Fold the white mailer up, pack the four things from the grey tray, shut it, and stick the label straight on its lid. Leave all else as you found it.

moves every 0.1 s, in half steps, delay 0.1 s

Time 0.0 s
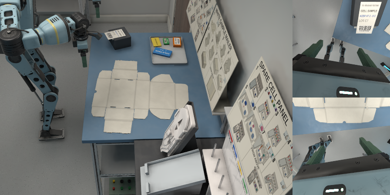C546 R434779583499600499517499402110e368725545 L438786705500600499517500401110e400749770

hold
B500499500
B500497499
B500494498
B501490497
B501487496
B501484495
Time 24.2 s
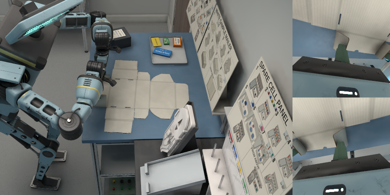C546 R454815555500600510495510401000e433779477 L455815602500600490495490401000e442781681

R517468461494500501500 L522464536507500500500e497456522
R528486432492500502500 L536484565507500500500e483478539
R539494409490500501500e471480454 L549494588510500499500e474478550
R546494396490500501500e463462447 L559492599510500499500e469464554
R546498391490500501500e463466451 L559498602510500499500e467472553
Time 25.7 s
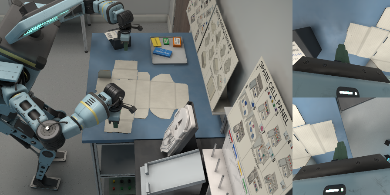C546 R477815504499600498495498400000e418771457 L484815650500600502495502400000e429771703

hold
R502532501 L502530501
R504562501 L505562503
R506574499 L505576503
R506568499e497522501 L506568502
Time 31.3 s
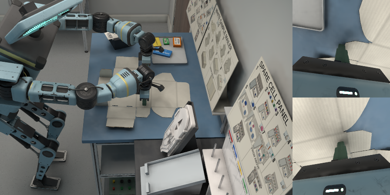C546 R511831556500600500496500400000e445776516 L513832625500600504497504400000e449777664

L499462476e503476495
L498454463492502502500
L498452448487502501500
L497462426483502501500
L496480413483502501500
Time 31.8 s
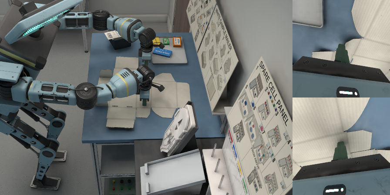C546 R511831555500600499496499400000e445776516 L513820619500600500497500400000e450771661

R499520504502500501500 L497512411484502502500
L499528430486500500500
L501548452490500501500
R498516499 L502560475
R497496486e499492480 L502556489e497520493
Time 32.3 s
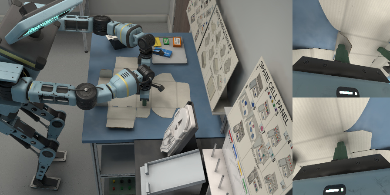C546 R511831555500600500496500400000e445776516 L512826600499599488496488401000e451777652

R497478464e498482460 L501540498
R498476424498500499500 L501520503
R496492394497500501500
R495510389
R496520408499500502500
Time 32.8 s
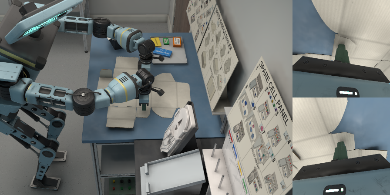C546 R510828538500600499496499400000e443775498 L513831599500599487496487401000e451777652

R499526447
R501528484
R502520511
R503514524
R504514537
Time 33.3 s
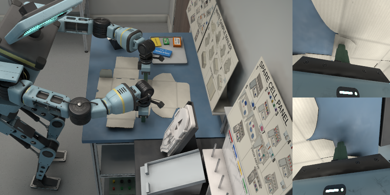C546 R510832528499600498496498400000e442777495 L513831599500599487496487401000e451777652

R504512544
R502504533
R502494526e501492506
R502480526e502484504
R504466527
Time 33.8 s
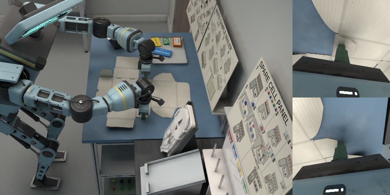C546 R510831532499600496495496400000e443775498 L513831600500599488496488401000e451777652

R503458536508498498500
R504454548513498499500
R504462570516498498500
R505478585517498499500
R507508591517498499500
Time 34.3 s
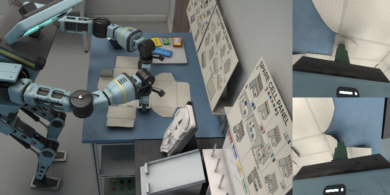C546 R510819541500600503496503400000e444771503 L513830600500599488496488401000e451777652

R507522572514500500500
R503540553510500499500
R503554536
R503554517503500499500e501518510
R503540502e498512499 L498514496
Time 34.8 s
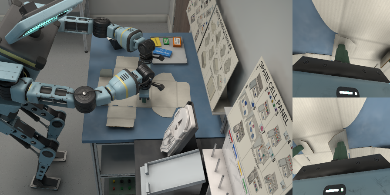C546 R511828557500599512496512401000e445776511 L513831600500599488496488401000e451777652

R500498493500500500500 L496492499
R498460489497500501500 L493462503502500501500
R497432491496500499500 L497430508503500499500
R493426493496500499500 L494420508503500499500
R494434491 L493430510503500499500
